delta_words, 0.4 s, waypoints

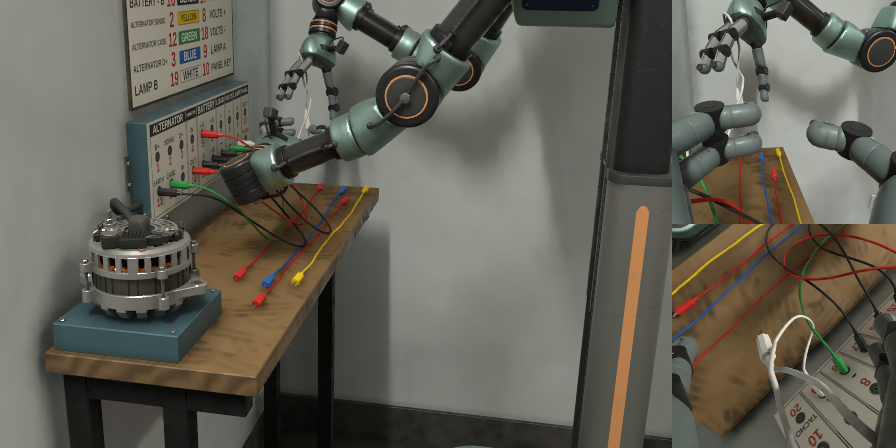R -52 273 1725, -15 90 -41, -68 -40 -62, 126, tips 0 -75 145, 12 73 147, -12 73 147. L -58 286 1538, 38 -21 90, 92 -1 -39, 29, tips 0 24 129, 12 -23 131, -12 -22 131. Base. Camera 501, 0 30 95, 100 -1 0

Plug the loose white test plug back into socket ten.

R right 14 up 18 near 64 tipnear 12 cw 7 tipright 4t500500500i500500500m500501500 L right 2 down 1 tipaway 1 open 1t500500500i500500500m500500500 B500500500
